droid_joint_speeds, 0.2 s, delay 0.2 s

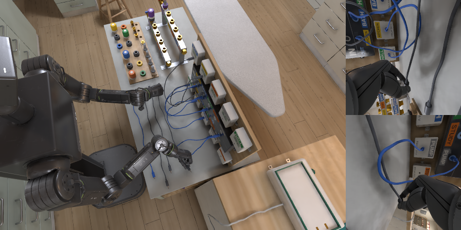R joints 8 4 -26 91 -48 -76 11, 506 -211 31, 3 -75 -67, 100 4 0, 0, tips 7 28 105, 14 46 106, 6 36 57, -8 34 52, -18 34 47. L joints 0 16 -23 105 -34 -67 2, 491 254 43, 19 72 -67, -97 26 0, 1, tips 13 -29 104, 13 -50 105, 5 -36 58, -8 -34 52, -17 -34 47. Torso joints 845. Base. Camera 381 -348 1046, 13 38 -92, 95 -31 0

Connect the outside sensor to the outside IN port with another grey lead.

[-0.48, 0.43, -0.09, 0.70, 0.34, 0.30, -0.32, 1.00, 0.003, 0.023, -0.013, 0.005, -0.023, -0.013, 0.000, 0.000, -0.005, 0.000, 0.000, -0.006, -0.001, 0.001, -0.005, -0.38, 0.20, -0.23, 0.59, 0.01, 0.07, -0.21, 1.00, 0.005, -0.021, -0.008, 0.005, 0.020, -0.010, 0.000, 0.000, -0.005, 0.000, 0.000, -0.006, 0.000, 0.000, 0.000, 0.001, 0.000, 0.000, 0.00]
